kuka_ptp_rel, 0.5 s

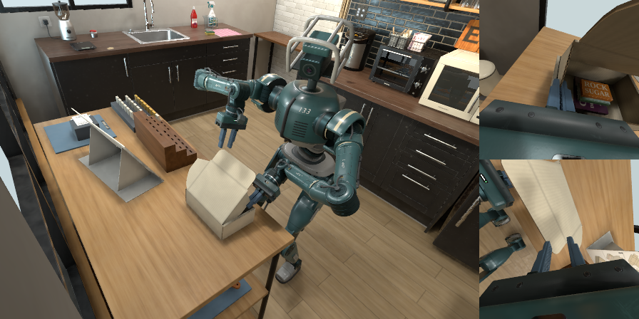R joints 103 26 -79 110 90 -97 2, 426 -42 278, 29 6 -95, 95 -15 28, 31. L joints 79 37 -116 136 -1 -99 113, 435 133 107, 90 5 -42, 6 -100 1, 2. Torso joints 367. Base. Camera 963 672 875, -52 -61 -60, -79 61 7

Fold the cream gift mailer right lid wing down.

R: PTP_REL {A1 -5.82, A2 18.56, A3 3.06, A4 -5.43, A5 13.01, A6 0.09, A7 -0.96}
R: GRIP(0.1)
L: PTP_REL {A1 9.83, A2 3.58, A3 12.30, A4 -3.31, A5 34.34, A6 10.94, A7 -10.69}
L: GRIP(0.0)
